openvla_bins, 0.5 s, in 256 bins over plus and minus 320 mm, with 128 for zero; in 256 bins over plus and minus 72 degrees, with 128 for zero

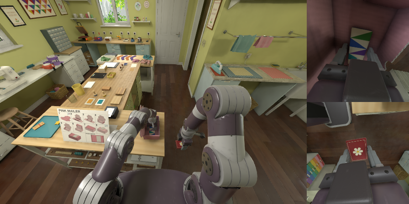R 192 278 681, 0 72 70, -6 -70 71, 55. L -12 253 970, -1 73 69, 100 0 0, 63. Base. Camera 875, 0 -72 -70

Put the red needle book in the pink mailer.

128 128 128 128 128 128 124 128 113 108 128 128 128 171 128 128 128
